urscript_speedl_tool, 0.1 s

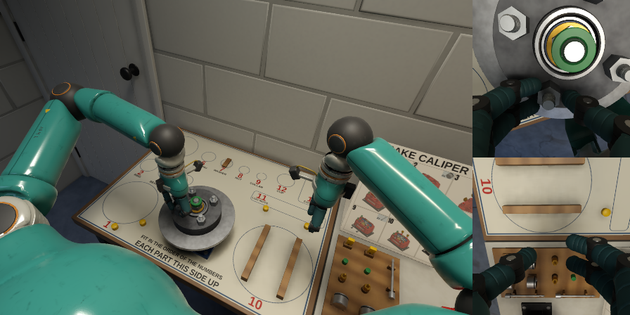R 203 498 345, 0 100 -1, 40 1 92, 28, tips 0 -23 145, 12 22 147, -12 22 146. L -129 581 427, 0 100 0, 64 0 -77, 19, tips 0 19 145, 12 -17 146, -12 -19 146. Base. Camera 710, 3 67 74, 100 -5 0

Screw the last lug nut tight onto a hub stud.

speedl(in_tool([0.000, 0.000, 0.000, 0.00, 0.00, 0.00]), a=5) # right
rq_move(199) # right
set_thumb([0.000, 0.000, 0.000]) # right
set_index([0.000, 0.000, 0.000]) # right
set_middle([0.000, 0.000, 0.000]) # right
speedl(in_tool([0.000, 0.000, 0.000, 0.00, 0.00, 0.00]), a=5) # left
rq_move(212) # left
set_thumb([0.000, 0.000, 0.000]) # left
set_index([0.000, 0.000, 0.000]) # left
set_middle([0.000, 0.000, 0.000]) # left
set_base([0.000, 0.000, 0.00])
